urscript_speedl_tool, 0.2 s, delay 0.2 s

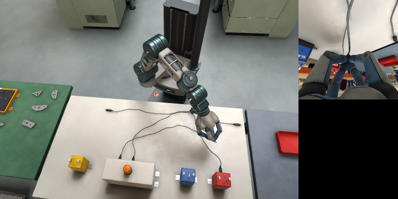R 255 978 361, 36 81 -46, 91 -42 -3, 4, tips 0 -15 154, 15 0 154, 0 8 157, -8 0 157. Base. Camera 1100, -6 85 52, 100 7 0

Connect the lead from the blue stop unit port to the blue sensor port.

speedl(in_tool([-0.121, -0.102, -0.004, 0.27, -0.26, 0.52]), a=5)
rq_move(255)
set_thumb([0.000, 0.002, -0.002])
set_index([0.000, 0.000, 0.000])
set_middle([0.000, 0.000, 0.000])
set_ring([0.000, 0.000, 0.000])
set_base([0.000, 0.000, 0.00])
